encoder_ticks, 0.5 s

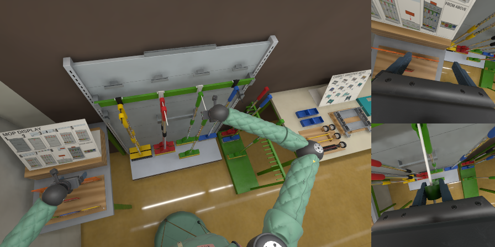R joints 74 59 -72 118 62 -85 60, 766 -287 376, 43 -2 -90, -4 -100 0, 30. L joints 76 90 -89 128 60 -55 44, 622 504 290, 51 -2 -86, -5 -100 0, 102. Torso joints 857. Base. Camera 339 67 1355, 37 -20 -91, -28 -95 9
2894,2714,1224,3393,2759,1086,2734,30,2909,3077,1031,3507,2730,1417,2553,102,857,0,0,2048

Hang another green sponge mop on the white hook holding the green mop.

2911,2658,1216,3272,2759,1110,2673,26,2909,3078,1030,3508,2729,1418,2554,102,858,0,0,2048
